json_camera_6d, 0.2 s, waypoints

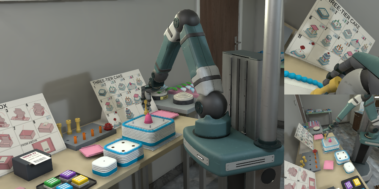R 24 60 1770, -1 93 37, -40 -34 85, 11, tips 15 32 125, 24 58 125, 7 56 126. Base. Camera 1413, -5 -97 -25
{"arm": {"position": [0.024, 0.060, 1.770], "rotation": [-0.916, 0.143, -0.374, -0.400, -0.341, 0.851], "gripper": 0.011, "thumb": [0.015, 0.032, 0.125], "index": [0.024, 0.058, 0.125], "middle": [0.007, 0.056, 0.126]}, "base": [0.000, 0.000, 0.000]}

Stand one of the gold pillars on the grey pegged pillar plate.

{"arm": {"position": [0.025, 0.063, 1.773], "rotation": [-0.916, 0.143, -0.375, -0.401, -0.340, 0.850], "gripper": 0.000, "thumb": [0.015, 0.037, 0.124], "index": [0.023, 0.057, 0.126], "middle": [0.007, 0.053, 0.124]}, "base": [0.000, 0.000, 0.000]}
